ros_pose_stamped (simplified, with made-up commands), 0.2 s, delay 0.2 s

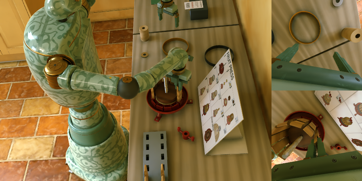R 550 -105 167, -3 4 -100, 89 -46 -4, 7. L 495 421 152, 0 0 -100, -79 62 0, 110. Base. Camera 602 -1290 1489, -15 66 -74, 99 7 -13
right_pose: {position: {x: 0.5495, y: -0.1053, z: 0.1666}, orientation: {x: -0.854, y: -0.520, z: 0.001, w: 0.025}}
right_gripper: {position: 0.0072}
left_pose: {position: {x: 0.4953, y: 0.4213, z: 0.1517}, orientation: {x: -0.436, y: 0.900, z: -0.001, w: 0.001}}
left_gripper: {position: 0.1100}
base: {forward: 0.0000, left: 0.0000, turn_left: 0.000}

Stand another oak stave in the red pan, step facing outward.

right_pose: {position: {x: 0.5462, y: -0.1001, z: 0.1604}, orientation: {x: -0.854, y: -0.520, z: 0.001, w: -0.003}}
right_gripper: {position: 0.0001}
left_pose: {position: {x: 0.4954, y: 0.4207, z: 0.1520}, orientation: {x: -0.436, y: 0.900, z: -0.001, w: 0.001}}
base: {forward: 0.0000, left: -0.0001, turn_left: 0.000}
